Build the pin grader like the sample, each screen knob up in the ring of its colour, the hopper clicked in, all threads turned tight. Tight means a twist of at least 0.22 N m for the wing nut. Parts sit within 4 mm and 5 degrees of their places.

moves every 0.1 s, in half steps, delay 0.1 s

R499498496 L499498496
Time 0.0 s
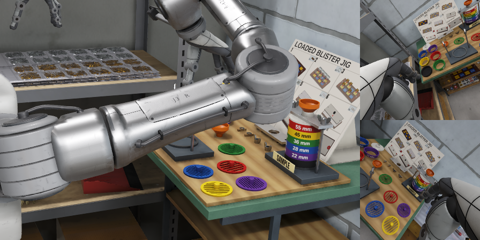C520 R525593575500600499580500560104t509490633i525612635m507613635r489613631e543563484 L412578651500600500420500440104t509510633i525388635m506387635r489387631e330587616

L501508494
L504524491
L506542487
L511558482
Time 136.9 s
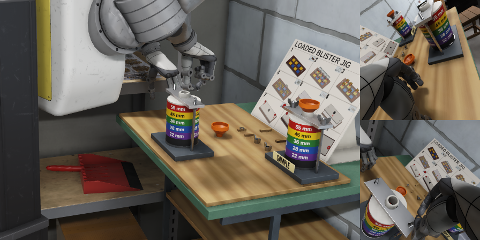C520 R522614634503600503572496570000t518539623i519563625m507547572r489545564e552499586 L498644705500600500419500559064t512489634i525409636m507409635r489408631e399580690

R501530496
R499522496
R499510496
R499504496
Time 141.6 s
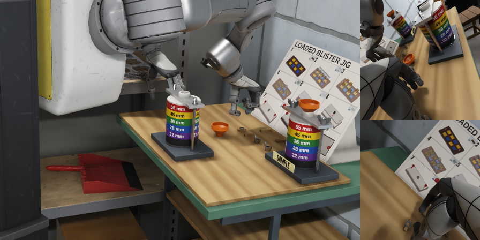C520 R562649690503600501583497556011t517531622i518570624m507547580r489544571e547551602 L498644705500600500419500559064t512489634i525409636m507409635r489408631e399580690

hold
hold
hold
R500510498t501504500i501496500
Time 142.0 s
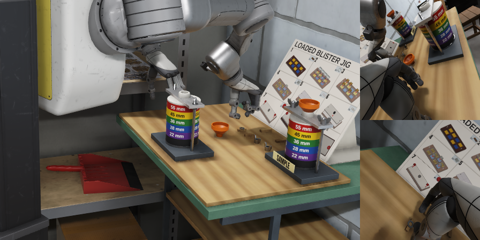C520 R562650690503600502583496556011t517531622i518570624m507547580r489544571e547552602 L498644705500600500419500559064t512489634i525409636m507409635r489408631e399580690

R502522498t500503499i500497499r500500499
R501530496t501506499i501494498m500500497r500500497
R499532496t500502500i500498500m500500501r500499500
R499528496t500502500i500498500m499500500r500500501
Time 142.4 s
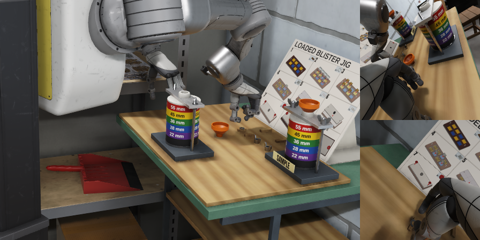C520 R562656690503600502583496556004t517536622i519566623m507547578r489544570e545558602 L498644705500600500419500559064t512489634i525409636m507409635r489408631e399580690

R499518496502500500500t500499501i500501501m500500502
R499508496m500500501
hold
R499500496
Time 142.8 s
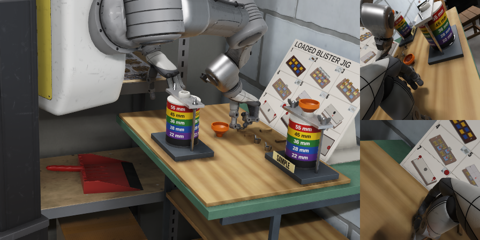C520 R563659690503600502583496556004t517536622i519566624m507547580r489544571e544560602 L498644705500600500419500559064t512489634i525409636m507409635r489408631e399580690

hold
Rt500501500i500499500
Rt500504500i500495500
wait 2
Rt500499500i500499500
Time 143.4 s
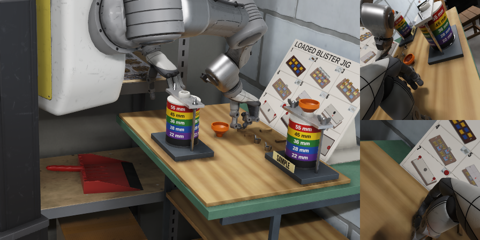C520 R563659691503600503583496556000t518539622i519564624m507547580r489544571e544560602 L498644705500600500419500559064t512489634i525409636m507409635r489408631e399580690

R499500496t500503499i500497498m500500499r500500499
Rt500506498i501494497m500500496r500500497
Rt500506498
Rm500500496r500500497
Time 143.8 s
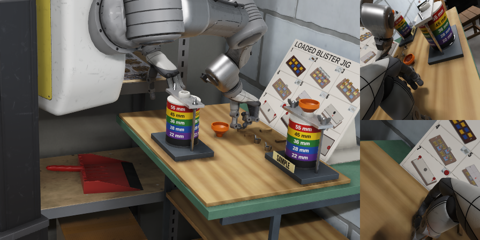C520 R563659691503600503583496556000t518539622i519564623m507547577r489544569e544560602 L498644705500600500419500559064t512489634i525409636m507409635r489408631e399580690

Rm500500497r500500497
Rm500500497r500500497
Rm500500497r500500497
R499498496
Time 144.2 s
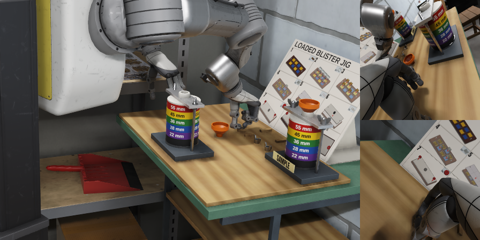C520 R563659691503600503583496556000t518539622i519564623m507547574r489544566e544560602 L498644705500600500419500559064t512489634i525409636m507409635r489408631e399580690

R499492496m500500497r500501497
R499484496
R497478495t500506498m500500497r500501497
R495478493
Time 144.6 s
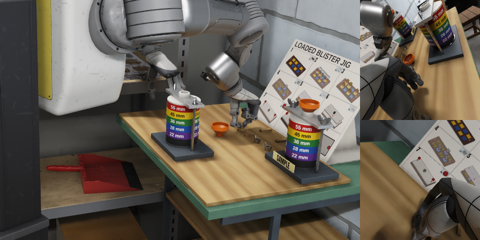C520 R563658691503600503583496556000t518539622i519564624m507547571r489545563e544559602 L498644705500600500419500559064t512489634i525409636m507409635r489408631e399580690

R493472493t500506498m500501498r500501498
R489462492
R478450486
R465440479
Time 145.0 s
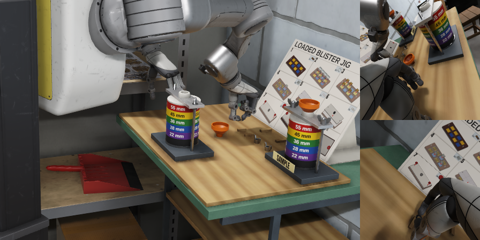C520 R560651689503600503583496556001t518539622i519564624m507548568r489546561e546553602 L498644705500600500419500559064t512489634i525409636m507409635r489408631e399580690

R450432473
R437430468
R429432465
R424438462
